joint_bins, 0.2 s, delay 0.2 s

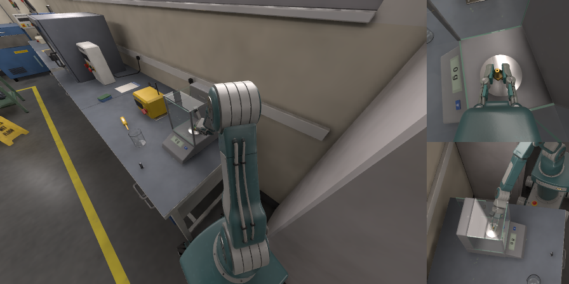R joints 22 26 115 127 23 37, 601 -162 129, 82 1 -57, 2 -100 1, 14. Camera 8 109 664, 57 -39 -72, -56 -83 0

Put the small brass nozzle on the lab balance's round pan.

128 129 128 129 129 126 0
